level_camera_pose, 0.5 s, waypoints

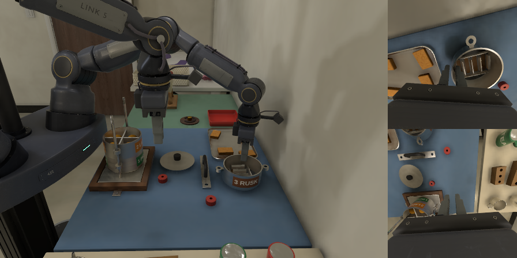R -80 279 514, 0 100 0, 3 0 -100, 14. L 173 447 692, 1 100 0, -27 1 -96, 14. Base. Camera 502, 1 45 89, 100 -1 0
R480570378500600500503500400014 L543612423501600500473501404014 B500500500

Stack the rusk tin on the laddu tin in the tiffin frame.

L543612423501600500473501404003
